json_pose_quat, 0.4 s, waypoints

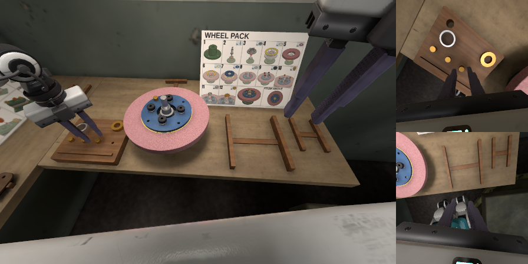R 300 -211 303, 0 0 -100, -42 -91 0, 35. L 460 336 74, 0 0 -100, 59 -81 0, 30. Base. Head -5 54. Camera 143 -7 484, 58 -6 -81, -9 -100 0
{"right": {"position": [0.300, -0.211, 0.303], "rotation": [0.000, -0.977, 0.213, -0.001], "gripper": 0.035}, "left": {"position": [0.460, 0.336, 0.074], "rotation": [0.002, 0.950, 0.311, 0.000], "gripper": 0.030}, "base": [0.000, 0.000, 0.000], "head": [-0.095, 0.943]}

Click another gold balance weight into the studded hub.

{"left": {"position": [0.459, 0.337, 0.045], "rotation": [-0.003, 0.952, 0.307, -0.002]}, "head": [-0.096, 0.943]}
